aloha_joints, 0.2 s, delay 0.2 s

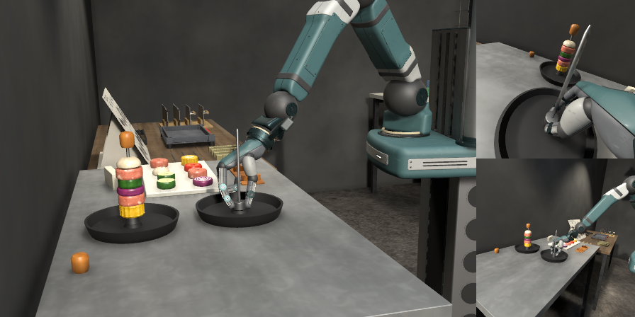R joints -36 31 112 -7 38, 526 374 877, -5 42 -91, 99 11 0, 9, tips 11 29 125, 18 62 125, 7 44 70. Torso joints 569. Base. Camera 536 1433 1200, -1 -98 -21, -100 2 -3
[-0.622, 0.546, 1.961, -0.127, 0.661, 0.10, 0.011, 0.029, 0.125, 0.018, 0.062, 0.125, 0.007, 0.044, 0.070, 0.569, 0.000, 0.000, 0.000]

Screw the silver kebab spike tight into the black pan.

[-0.623, 0.543, 1.961, -0.126, 0.663, 0.17, 0.015, 0.023, 0.125, 0.016, 0.068, 0.125, 0.007, 0.044, 0.070, 0.569, 0.000, 0.000, 0.000]
